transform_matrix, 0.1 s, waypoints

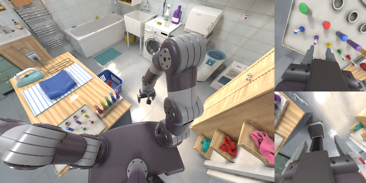R 318 -144 271, 0 0 -100, 0 -100 0, 94. L 197 514 112, 0 -1 -100, 85 -53 1, 42. Base. Camera 9 -12 890, 53 -11 -84, -21 -98 0
right matrix: 1.000 0.000 -0.002 0.318 0.000 -1.000 0.000 -0.144 -0.002 0.000 -1.000 0.271; gripper: 0.094
left matrix: 0.527 0.850 0.000 0.197 0.850 -0.527 -0.012 0.514 -0.010 0.007 -1.000 0.112; gripper: 0.042
base: 0.000 0.000 0.000

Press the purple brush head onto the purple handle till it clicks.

right matrix: 1.000 0.000 -0.001 0.318 0.000 -1.000 0.000 -0.144 -0.001 0.000 -1.000 0.271
left matrix: 0.527 0.850 -0.002 0.187 0.850 -0.527 -0.004 0.527 -0.004 0.000 -1.000 0.102
